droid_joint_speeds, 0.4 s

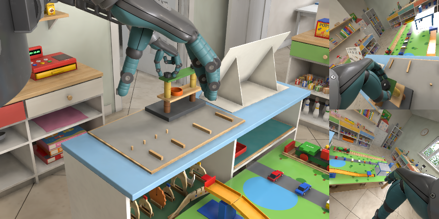R joints 36 124 -12 132 109 -59 34, 388 -361 485, 0 0 -100, 100 0 0, 96, tips 15 -12 123, 21 106 124, 4 106 125, -13 107 122. L joints 83 96 -101 116 62 -41 34, 460 469 191, -1 0 -100, -100 -3 1, 34, tips 15 -22 124, 24 -71 125, 6 -71 125, -10 -40 66. Torso joints 484. Base. Camera 351 -829 682, 7 89 -44, 100 -7 1

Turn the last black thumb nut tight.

[0.00, 0.00, -0.02, 0.01, -0.02, 0.02, 0.01, 0.00, 0.000, 0.000, 0.000, 0.000, 0.000, 0.000, 0.000, 0.000, 0.000, 0.000, 0.000, 0.000, -0.05, -0.34, 0.02, 0.14, -0.75, -1.14, 2.11, 0.65, 0.000, 0.000, 0.000, 0.000, 0.000, 0.000, 0.000, 0.000, 0.000, 0.000, 0.000, 0.000, 0.009, 0.000, 0.000, 0.000]
